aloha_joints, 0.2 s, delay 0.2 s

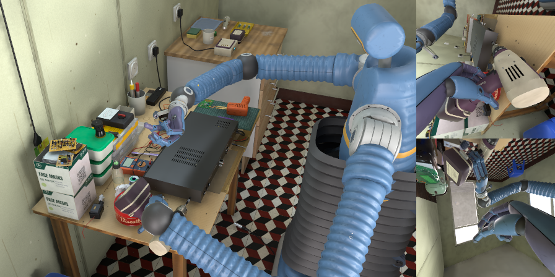R joints 90 7 -79 88 -39 21 -12, 700 425 351, 33 86 38, -67 50 -55, 20, tips 15 24 144, 24 59 142, 6 59 142, -9 31 71. L joints 17 63 6 104 104 -71 -89, 674 554 81, 53 -8 -84, -1 99 -10, 37, tips 11 -14 145, 23 -70 142, 6 -62 142, -9 -69 138. Torso joints 223. Camera 234 1358 1071, 24 -78 -59, -95 -31 3
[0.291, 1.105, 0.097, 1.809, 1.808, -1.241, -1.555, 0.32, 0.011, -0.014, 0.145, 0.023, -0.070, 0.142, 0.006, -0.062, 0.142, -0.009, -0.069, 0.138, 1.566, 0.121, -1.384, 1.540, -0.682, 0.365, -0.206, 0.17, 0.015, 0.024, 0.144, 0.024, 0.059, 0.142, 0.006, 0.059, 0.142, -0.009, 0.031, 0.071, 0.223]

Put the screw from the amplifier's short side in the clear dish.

[0.293, 1.105, 0.101, 1.807, 1.824, -1.248, -1.546, 0.19, 0.012, -0.045, 0.144, 0.022, -0.053, 0.136, 0.006, -0.053, 0.137, -0.011, -0.063, 0.137, 1.544, 0.150, -1.346, 1.524, -0.283, 0.154, -0.290, 0.17, 0.015, 0.025, 0.144, 0.024, 0.059, 0.142, 0.006, 0.059, 0.142, -0.009, 0.031, 0.071, 0.223]
